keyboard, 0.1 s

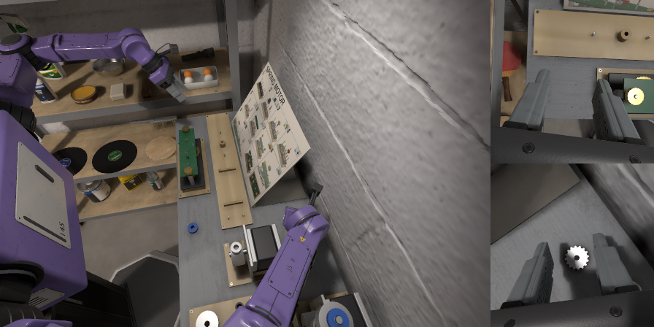R 152 668 314, 13 84 53, 97 0 -24, 44. L -241 532 738, 49 87 3, 6 0 -100, 46. Base. Camera 721, -1 79 61, 100 2 0

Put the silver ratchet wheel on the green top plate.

R> f9
